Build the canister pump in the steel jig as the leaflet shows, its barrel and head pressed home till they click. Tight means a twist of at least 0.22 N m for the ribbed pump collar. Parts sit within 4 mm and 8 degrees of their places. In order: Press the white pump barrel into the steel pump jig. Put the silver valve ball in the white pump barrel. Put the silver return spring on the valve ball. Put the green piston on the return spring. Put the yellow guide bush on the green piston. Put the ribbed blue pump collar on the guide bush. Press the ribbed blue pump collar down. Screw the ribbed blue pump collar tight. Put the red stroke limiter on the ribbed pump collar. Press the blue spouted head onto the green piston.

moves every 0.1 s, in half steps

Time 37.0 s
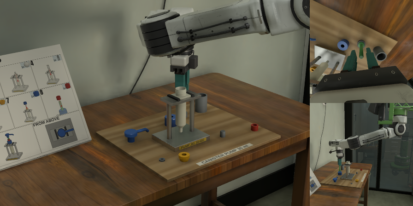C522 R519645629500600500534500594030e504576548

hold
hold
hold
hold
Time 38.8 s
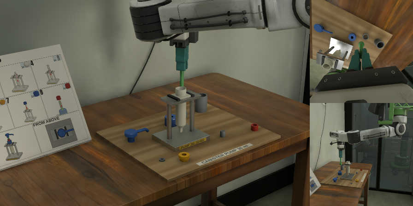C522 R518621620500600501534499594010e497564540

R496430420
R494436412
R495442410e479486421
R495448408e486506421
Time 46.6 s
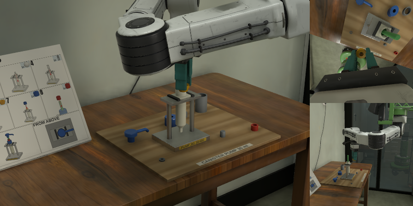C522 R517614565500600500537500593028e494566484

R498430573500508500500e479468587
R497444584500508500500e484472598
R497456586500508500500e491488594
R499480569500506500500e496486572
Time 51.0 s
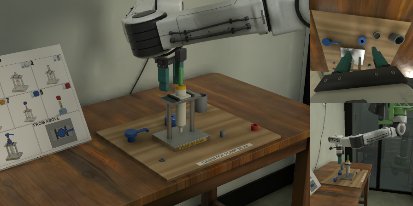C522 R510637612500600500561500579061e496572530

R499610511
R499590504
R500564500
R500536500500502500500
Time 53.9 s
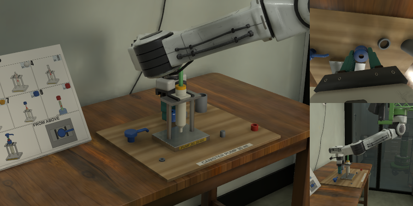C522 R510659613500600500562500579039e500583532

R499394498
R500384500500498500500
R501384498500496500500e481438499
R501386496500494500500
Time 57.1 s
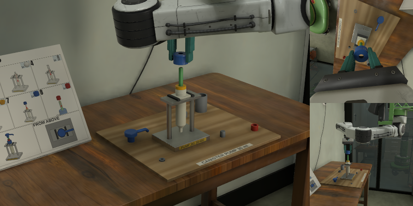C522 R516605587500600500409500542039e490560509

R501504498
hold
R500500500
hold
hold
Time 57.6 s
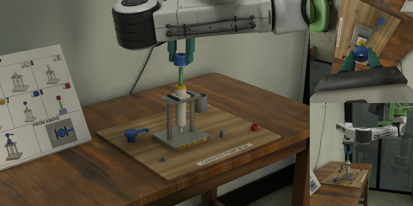C522 R516606586500600500409500541039e490561509

R500510500
R502524499500498500500
R500538500
R500546500500500500500
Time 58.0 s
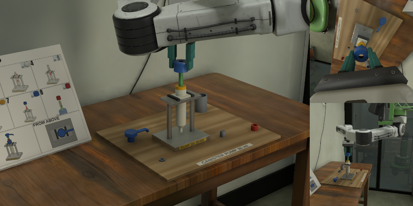C522 R516612586500600500408500540039e491563509

R500558500
R499562498
R499552498e507524494
R500536500e505514496
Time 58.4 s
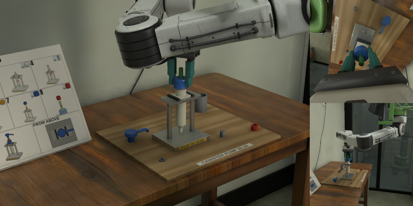C522 R516623586500600500408500540039e492570507

R500522500e504510499
R500512500e502508499
hold
R500504500
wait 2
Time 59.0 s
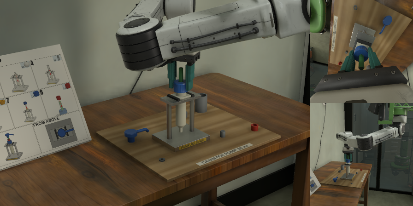C522 R516625586500600500408500540039e492572507

R500504500500542500500
R500504500500584500500
R500504500500602500500e494476500
R500504500500602500500
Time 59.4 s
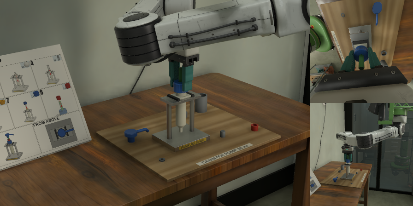C522 R516625586500600500444500583039e492569507

R500504500500602500500
R500504500500604500500
R500504500500604500500e496480501
R500504500500604500500
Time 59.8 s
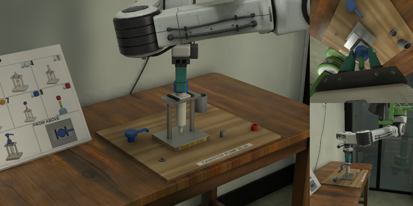C522 R516625586500600500515500599039e491565508

R500504500500604500500
R500504500500604500500e498486501
R500504500500604500500
R500504500500604500500
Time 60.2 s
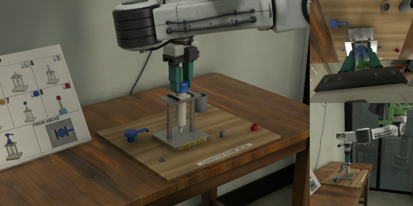C522 R516625586500600500579500562039e490561508

R500504500500604500500
R501504502500596500500
R501504502500562500500
hold
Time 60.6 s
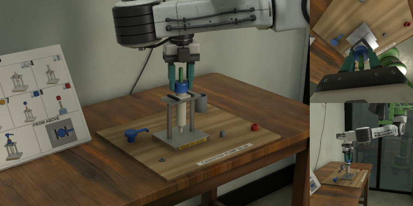C522 R516625586500600500599500512039e490560508

R501504502502506499500
hold
hold
R501504502500500500512
hold
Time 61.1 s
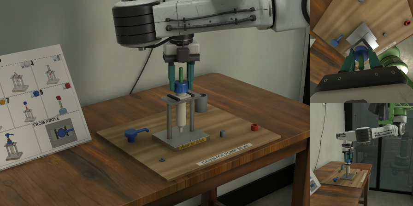C522 R516625586500600499599500511039e490560508

hold
hold
hold
hold
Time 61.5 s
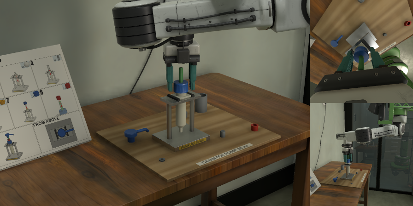C522 R516626586500600500599500511051e490560508

R500498500500476500500
R499496498500434500500
R499496498500404500500
R500496500500394500500
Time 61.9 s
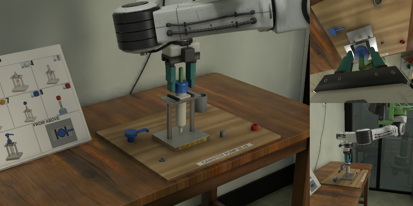C522 R516625586500600500582500557051e491563508

R501498502500392500500e502514499
R502500499500392500500
R502498499500392500500
R500498500500392500500
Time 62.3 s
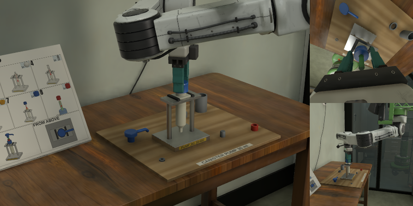C522 R516625586500600500517500599051e491566507

R500500500498394501500e502516501
R500500500500394500500
R500500500500392500500
R502500499500392500500
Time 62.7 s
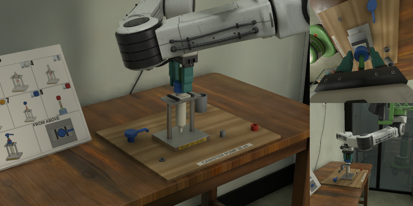C522 R516625586500600500442500582051e492571507

R500500500498392501500e505518503
R502500499498392501500
R500498500500392500500
R500500500500392500500e506522500
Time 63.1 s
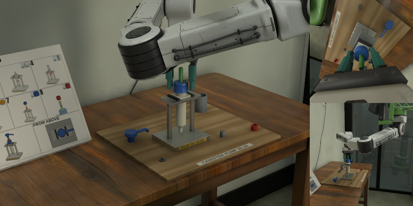C522 R516625586500600500401500516051e494576507

R500500500500392500500e498494501
R500500500500394500500e498492501
R500498500500394500500
R502500499500392500500e500502500
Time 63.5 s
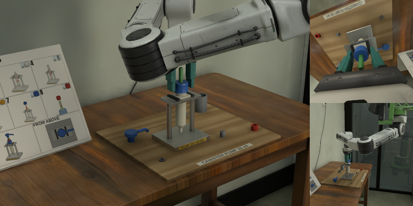C522 R516625586500600500419500442051e494577507

R502500499500392500500e498492501
R500498500500392500500
R500500500500392500500e500500500
R500500500500392500500e498494499
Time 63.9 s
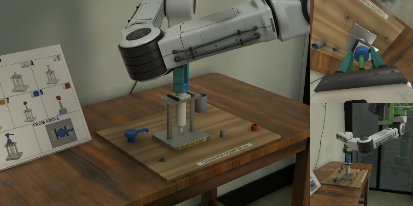C522 R516625586500600500484500401051e494577507

R500498500500392500500e500502500
R500500500500392500500e498494499
R500500500500392500500e498494499
R500498500500392500500
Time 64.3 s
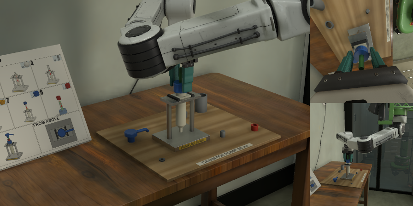C522 R516625586500600500559500419051e493576507

R502500499500408500500e506520500
R500500500500436500500
R500500500500464500500
R500500500500484500500
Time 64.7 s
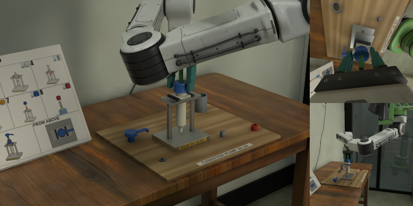C522 R516625586500600500587500450051e495579507

hold
hold
R500498500500500500478
hold
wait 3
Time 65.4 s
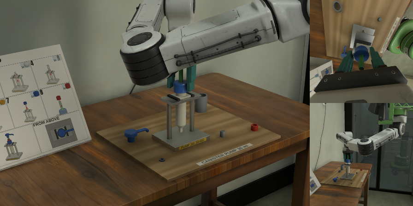C522 R516625586500600500587500451046e495579508

R502500499
hold
hold
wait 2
R500502500500546500500e495486497
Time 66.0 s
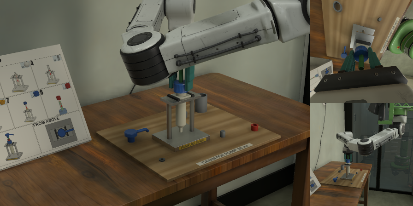C522 R516625586500600500587500451039e495579507

R500502500500590500500
R500504500500610500500e491474496
R500506500500610500500
R500506500500610500500e493476498
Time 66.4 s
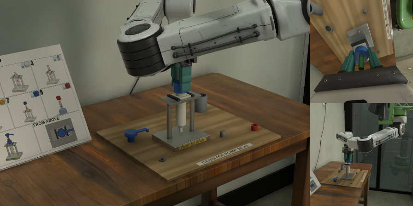C522 R516625586500600500533500406039e493574507

R500506500500610500500
R500506500500612500500e494474500
R500506500500612500500
R500506500500610500500
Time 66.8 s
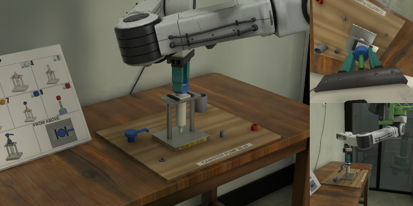C522 R516625586500600500454500411039e492569507

R500506500500610500500e496482501
R500506500500610500500
R500506500500612500500e496480501
R500506500500612500500
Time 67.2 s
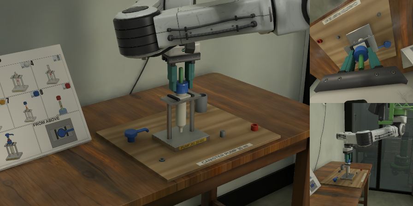C522 R516626586500600500404500471039e491564508

R500506500500610500500
R500506500500610500500e498486501
R500506500500612500500
R500506500500612500500e502510499
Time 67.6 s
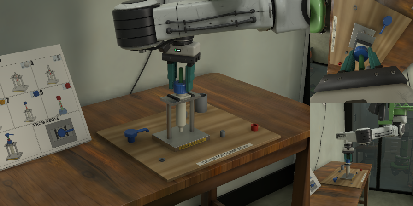C522 R516626586500600500413500550039e490561508

R500506500500610500500
R500506500500610500500
R500506500500610500500
R500506500500610500500
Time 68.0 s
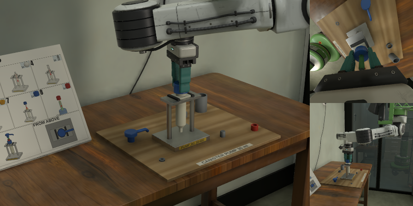C522 R516626586500600500475500597039e490561508

R500506500500612500500e502514499
R500506500498612501500
R500506500500610500500
R500506500500610500500
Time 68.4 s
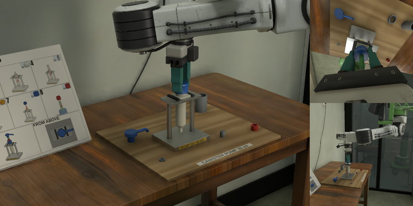C522 R516626586500600500553500585039e490562508

R500506500500610500500
R500506500500612500500
R500506500501604502500e501500502
R500506500501566502500
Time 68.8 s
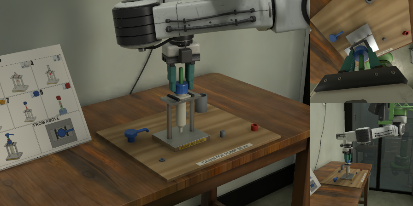C522 R516626586500600500598500522039e490561508

hold
R500506500500504500500
hold
hold
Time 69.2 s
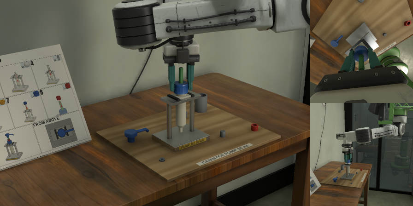C522 R516626586500600500599500510039e490561508

R500506500500500500512
hold
hold
hold
hold
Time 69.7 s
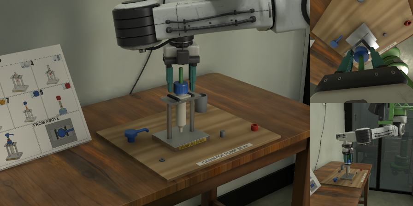C522 R516627586500600500599500510051e490561508

hold
R500498500500474500500
R500496500500434500500
R500496500500404500500
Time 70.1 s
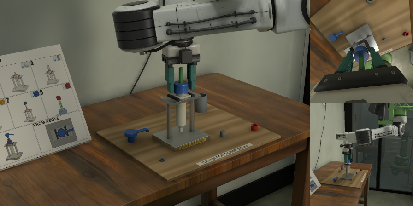C522 R516627586500600500595500531051e491562508

R502496499500394500500
R500496500500392500500e502510499
R500498500500392500500
R500500500498392501500
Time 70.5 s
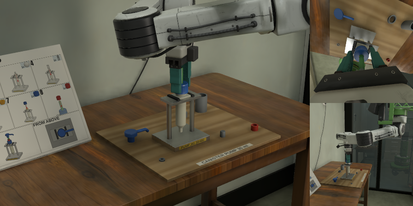C522 R516626586500600500536500593051e491565507

R502500499498392501500
R500500500500392500500
R500500500500392500500e503518497
R500500500500392500500
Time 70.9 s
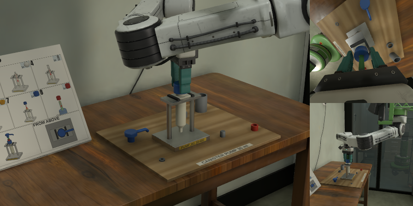C522 R516626586500600500459500591051e492570507

R502500499498394501500
R500500500500394500500
R500500500500392500500
R499498498500392500500e508524500
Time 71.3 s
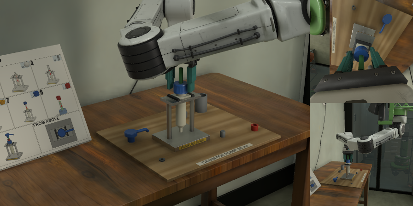C522 R516626586500600500407500536051e494576507

R502498499500392500500e507518502
R500500500498392501500e499494502
R500500500500392500500e499494502
R500498500500392500500e502506499
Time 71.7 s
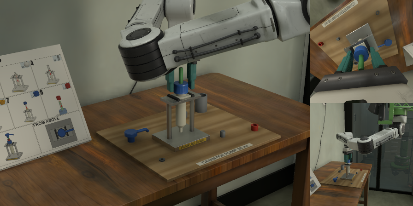C522 R516626586500600500409500459051e494577507

R502500499500392500500e498496501
R500500500500392500500e498494501
R500500500500392500500
R500500500500392500500e500498500
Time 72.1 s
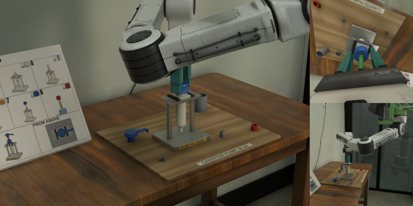C522 R516626586500600500465500406051e494578507

R500500500500394500500e498492501
R500498500500394500500e500502500
R502500499500392500500e498496499
R500498500500392500500e498494499
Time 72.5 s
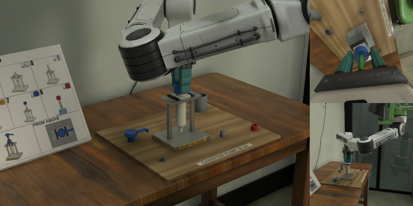C522 R516626586500600500542500409051e494577507

R500498500500392500500
R500500500500408500500
R502500499502434499500
R502500499500462500500e502508499
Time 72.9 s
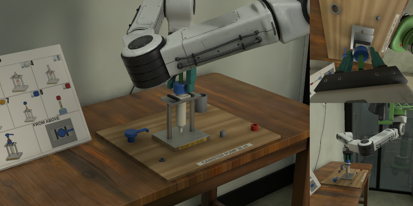C522 R516626586500600500585500448051e495581507

hold
hold
hold
R500500500500500500478
hold
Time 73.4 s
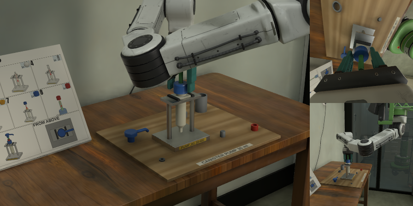C522 R516626586500600500587500450051e495581507

hold
R500498500
hold
hold
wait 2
